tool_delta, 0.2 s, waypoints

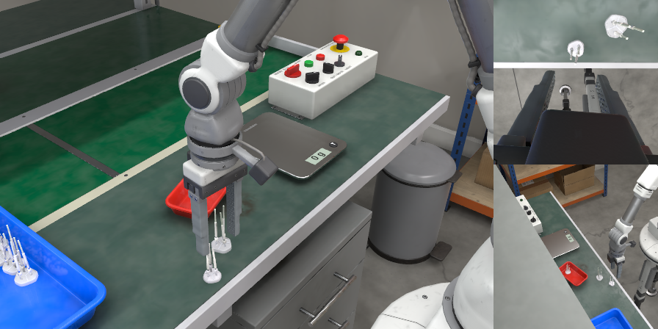R -41 534 593, 0 100 0, 71 0 71, 48. Camera 629, 0 57 82, 100 0 0

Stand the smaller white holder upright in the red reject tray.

R513499560
